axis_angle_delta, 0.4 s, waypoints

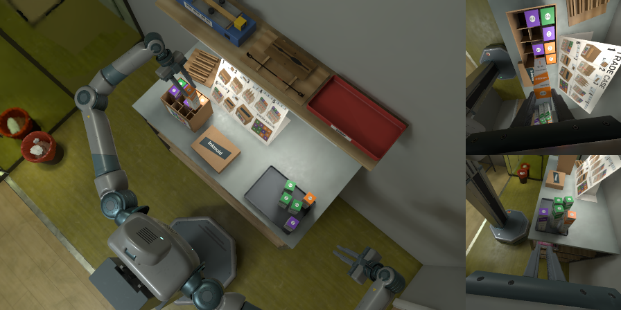R 524 -508 263, -2 57 -82, 100 4 0, 16. L 613 405 358, 2 -50 -87, 100 4 0, 41. Base. Camera 275 -261 1723, 17 22 -96, 68 -74 -5

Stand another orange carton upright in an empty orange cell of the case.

right position: 0.0 0.0 0.0
left position: -1.3 -0.5 -5.8; rotation: -0.06 -1.00 0.04 5.5; gripper: 3.8
base: 0.0 0.0 0.0
